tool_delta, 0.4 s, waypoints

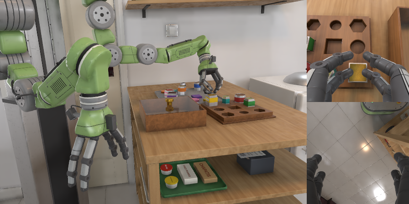R -137 299 520, 0 100 0, 49 0 87, 126, tips 18 -74 147, 18 74 147, -18 74 147, -18 -74 147. L 274 270 1147, 13 82 -56, -98 0 -22, 16, tips 18 16 147, 18 -16 146, -18 -16 146, -18 16 147. Base. Camera 1226, -1 27 96, 100 4 0

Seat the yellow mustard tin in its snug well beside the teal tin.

R500500500499500501500 L489500516500500500501t500500500i500500500m500500500r500500500 B500500500
